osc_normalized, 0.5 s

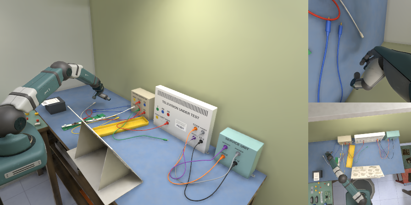R 718 426 68, 65 -24 -72, 5 96 -27, 16, tips 18 25 106, 17 69 108, 6 43 74. Base. Camera 16 -795 720, 63 65 -43, 73 -68 5

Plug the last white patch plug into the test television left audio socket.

[-0.196, 0.607, -0.164, 0.361, 0.032, -0.116, 0.66, 0.000, 0.000, 0.000, 0.000, 0.000, 0.000, 0.000, 0.000, 0.000, 0.000, 0.000, 0.000]
